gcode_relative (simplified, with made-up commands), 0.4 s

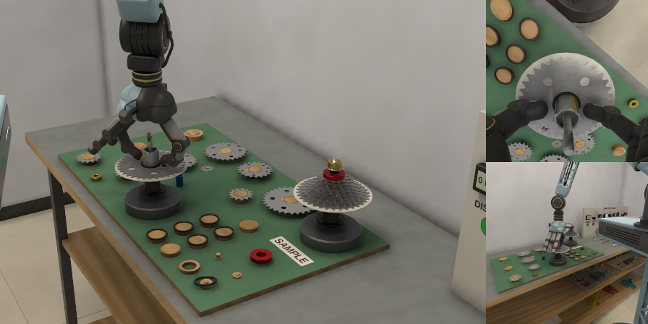R 431 365 125, 0 6 -100, -78 62 4, 47, tips 0 -38 158, 30 123 158, 0 33 160, -30 118 163. Camera 300 -976 740, 22 88 -42, 97 -24 1

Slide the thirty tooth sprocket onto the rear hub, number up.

G91 G1 X5.2 Y-0.5 Z56.8 A0.0 B-0.1 C-1.0 S44.8
M100 (thumb) 0.0 3.0 -1.3
M100 (index) 0.0 0.8 -1.9
M100 (ring) 0.0 1.7 -1.7
